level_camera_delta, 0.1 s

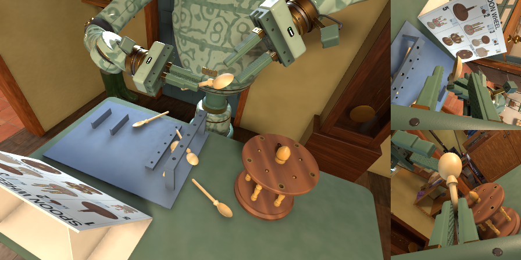R 15 256 417, 93 11 -34, -36 44 -83, 8. L 92 200 384, -72 64 -27, -67 -75 0, 34. Camera 581, 4 69 72, 100 -6 0

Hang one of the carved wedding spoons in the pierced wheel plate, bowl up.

R499500500500500500492 L483511496502498497501
